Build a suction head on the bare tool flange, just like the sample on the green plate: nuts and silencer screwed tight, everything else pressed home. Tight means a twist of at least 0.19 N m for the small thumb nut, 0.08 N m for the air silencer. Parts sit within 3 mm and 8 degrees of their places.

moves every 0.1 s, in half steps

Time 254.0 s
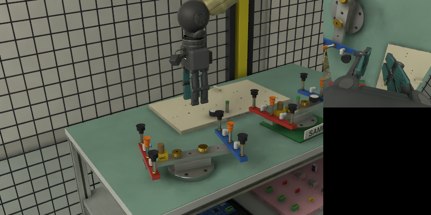C524 R522607511500600499462500592040e624501548

R550514590502492499500e556506555
R547522589500494500500e555510554
R547526587500494500500e551514549
R544534580499494498500e545518543
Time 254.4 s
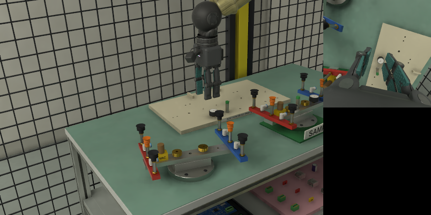C524 R532612530500600500457500590040e636503560

R537540567502494499500e535522536
R523536543502496499500
R512528519
R502516506
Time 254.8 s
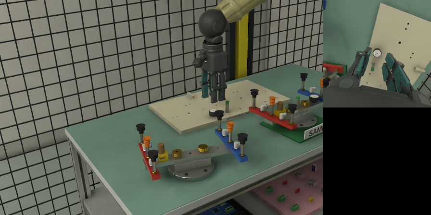C524 R537620538501600500455500589040e641507565

hold
hold
hold
R501512497500502500500
R501526497
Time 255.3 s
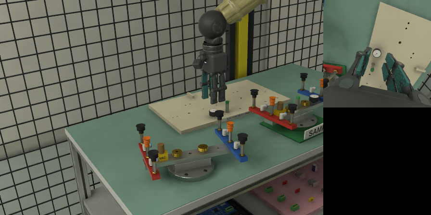C524 R537621538500600500455500589040e640508565

R499542498500504500500
R500550500500504500500e488528502
R502546499
R500530500
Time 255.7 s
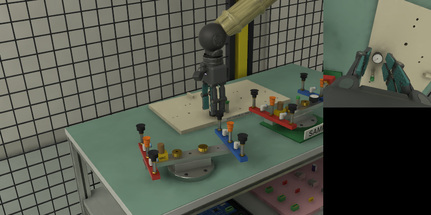C524 R537631538501600500457501590040e638513565

R500512500
hold
hold
R500500500500502500460
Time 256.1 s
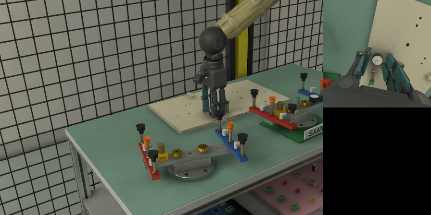C524 R537632538501600500457500590040e637513565

hold
hold
hold
hold
hold
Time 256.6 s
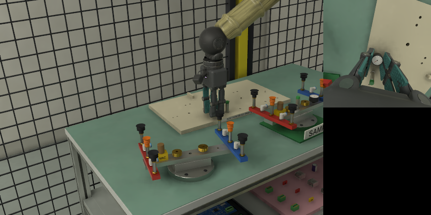C524 R537632538501600500458500591027e637513565

R499484498
R499466496
R498440484e512470498
R498422467500502500500e512460493
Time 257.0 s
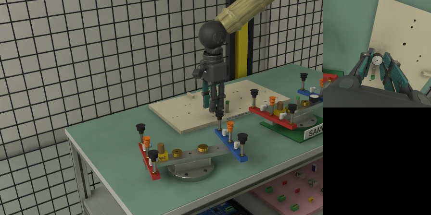C524 R537625537500600500458500591027e639510565

R497420443500504500500
R494428423500506500500
R490438409500506500500e482456464
R491444405499508498500e478460461
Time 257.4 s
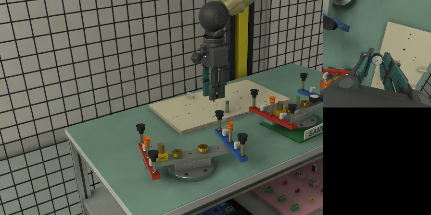C524 R535609522500600500462500592027e637499559

R492452402499508498500e473464457
R491458399498508501500e470468456
R491468394498508501500e469470452
R492476391500508500500e463476448
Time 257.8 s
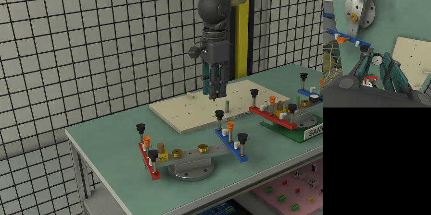C524 R534601502500600500467500594027e631491549

R490486392500508500500
R489500395498508501500
R491526405498506501500e452504448
R494552423498504501500e451520457
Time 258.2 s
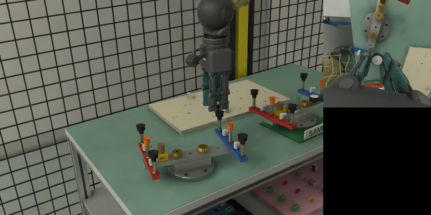C524 R532601477500600500473500596027e621488536

R496576457e458534474
R498586484500502500500e465542488
R500570496
R500544500
